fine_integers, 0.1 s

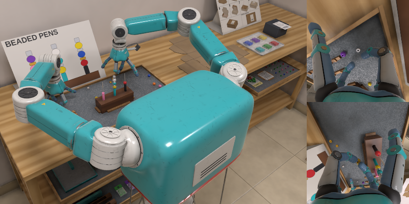R 515 -90 145, 1 0 -100, -52 86 0, 7, tips 0 -10 111, 84 0 117, 0 10 111, -84 0 117. L 586 193 51, 0 -1 -100, 98 20 -1, 23, tips 0 18 111, 93 0 111, 0 -18 111, -93 0 112. Base. Camera -418 564 930, 56 -52 -65, -65 -76 6
51529,-8979,14505,-8443,30204,-31,727,0,-1042,11103,8423,0,11709,0,1025,11087,-8425,0,11736,58596,19295,5130,19797,24324,-173,2343,0,1838,11115,9310,0,11130,0,-1845,11089,-9273,0,11161,0,0,0

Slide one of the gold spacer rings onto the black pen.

48785,-7907,18455,-8972,30060,-26,0,0,-758,10899,8409,0,11722,0,583,10882,-8385,0,11759,58599,19285,5129,19798,24320,-174,2313,0,1920,11073,9711,0,10748,0,-1872,11104,-9570,0,10891,-22,2,-3
